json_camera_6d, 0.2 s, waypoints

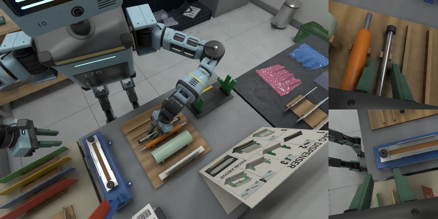R -397 106 565, 42 19 89, 54 73 -42, 36. L -61 125 774, -50 67 55, -55 -73 41, 27. Base. Camera 758, 0 -49 -87
{"right": {"position": [-0.397, 0.106, 0.565], "rotation": [0.726, -0.658, -0.203, 0.543, 0.728, -0.418], "gripper": 0.036}, "left": {"position": [-0.061, 0.125, 0.774], "rotation": [-0.674, 0.098, -0.732, -0.547, -0.732, 0.405], "gripper": 0.027}, "base": [0.000, 0.000, 0.000]}

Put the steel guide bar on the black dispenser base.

{"right": {"position": [-0.397, 0.106, 0.565], "rotation": [0.725, -0.658, -0.201, 0.545, 0.727, -0.418], "gripper": 0.036}, "left": {"position": [-0.061, 0.125, 0.775], "rotation": [-0.674, 0.100, -0.732, -0.547, -0.733, 0.404], "gripper": 0.000}, "base": [0.000, 0.000, 0.000]}
